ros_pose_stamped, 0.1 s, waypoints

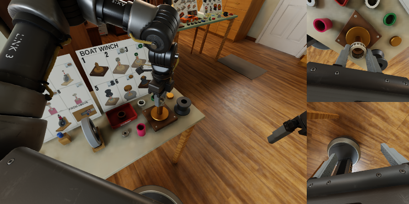R 391 -324 939, 0 0 -100, 0 -100 0, 110. L 476 107 901, 0 0 -100, 97 -25 0, 40. Base. Head 18 48. Camera 125 24 1288, 64 21 -74, 31 -95 0
right_pose: {position: {x: 0.3914, y: -0.3245, z: 0.9394}, orientation: {x: -1.000, y: 0.000, z: 0.000, w: 0.000}}
right_gripper: {position: 0.1100}
left_pose: {position: {x: 0.4761, y: 0.1066, z: 0.9012}, orientation: {x: -0.790, y: -0.613, z: 0.000, w: 0.000}}
left_gripper: {position: 0.0397}
base: {forward: 0.0000, left: 0.0000, turn_left: 0.000}
head: {pan: 0.314, tilt: 0.838}

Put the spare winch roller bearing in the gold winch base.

right_pose: {position: {x: 0.3916, y: -0.3242, z: 0.9385}, orientation: {x: -1.000, y: 0.000, z: 0.000, w: 0.000}}
left_pose: {position: {x: 0.4762, y: 0.1065, z: 0.8918}, orientation: {x: -0.793, y: -0.610, z: 0.001, w: 0.000}}
left_gripper: {position: 0.0297}
head: {pan: 0.299, tilt: 0.839}
